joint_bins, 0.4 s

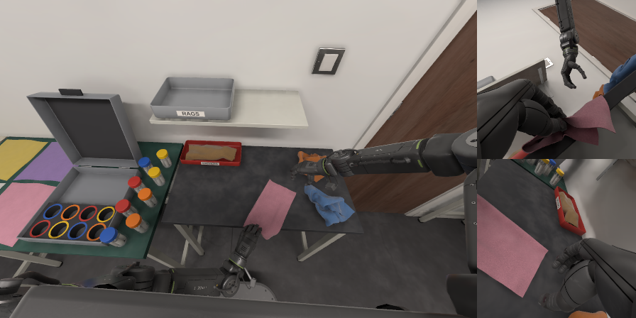R joints 96 40 -148 85 6 14 79, 523 -223 98, 0 0 -100, 51 86 0, 40, tips 13 13 105, 17 66 105, 3 66 105, -11 66 102, -23 68 92. L joints 12 14 -90 66 -107 -67 137, 347 -62 9, 77 -43 -47, -41 23 -88, 0, tips 11 -34 105, 18 -42 105, 3 -42 106, -11 -39 102, -23 -40 92. Torso joints 844. Base. Camera 129 3 708, 63 4 -78, 6 -100 0

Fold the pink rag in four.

128 128 128 128 128 128 128 127 128 128 128 128 128 128 128 128 128 128 128 128 128 128 128 128 128 128 128 128 128 128 0 128 128 128 128 128 128 128 128 128 128 128 128 128 128 128 128 128 128 128
